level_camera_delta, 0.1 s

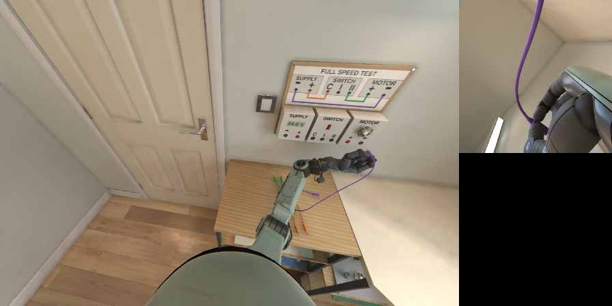R 562 426 428, 49 -87 -3, 87 49 -10, 0, tips 22 45 128, 24 69 130, 8 53 76, -14 51 67. Base. Camera 725, 0 70 71, 100 0 0

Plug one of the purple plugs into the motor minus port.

R506491516488502495501t501507496i502492495m500500499r500501500
